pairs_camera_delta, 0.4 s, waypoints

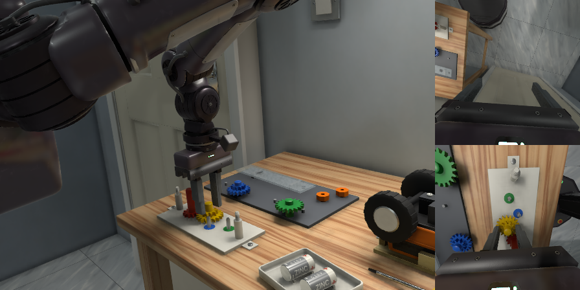R -18 119 834, 10 96 27, -73 25 -64, 34. L -269 -216 1136, 9 96 27, -75 -11 65, 110. Base. Camera 373, -9 -96 -28

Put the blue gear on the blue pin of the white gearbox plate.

R: position x=+8 y=-29 z=+7 rotation rx=+0.3 ry=+0.0 rz=-0.1 | L: position x=+0 y=+0 z=+1 rotation rx=+0.1 ry=+0.0 rz=+0.0 | base forward=+0 left=+0 turn_left=+0.0
